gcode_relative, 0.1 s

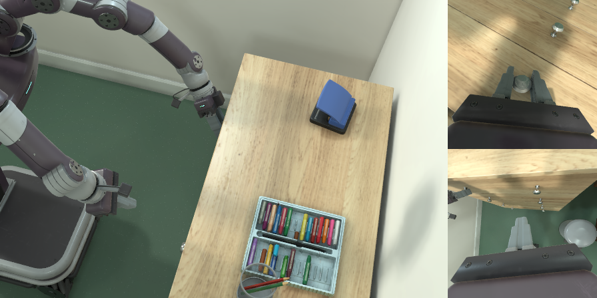R 538 -214 266, 45 30 -84, 26 -94 -20, 0. L 670 197 53, 56 -35 -75, 0 91 -42, 34. Camera 825 -794 1490, -8 54 -84, 97 24 7

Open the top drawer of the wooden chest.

T1 G91 G1 X0.4 Y0.1 Z0.0
T2 G91 G1 X-12.6 Y0.3 Z-0.5 A0.0 B0.0 C0.0 S24.3
